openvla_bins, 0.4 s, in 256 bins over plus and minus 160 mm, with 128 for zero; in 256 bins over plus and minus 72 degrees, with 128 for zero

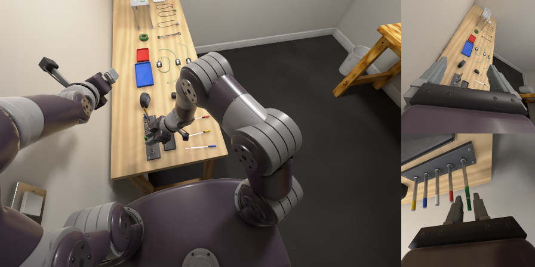R -211 23 773, -69 38 62, 4 87 -49, 26. L -305 -155 561, -19 -48 86, 88 -47 -7, 94. Camera 829, 0 -49 -87

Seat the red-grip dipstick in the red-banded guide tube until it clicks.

172 104 123 156 108 106 72 128 128 128 128 128 128 255
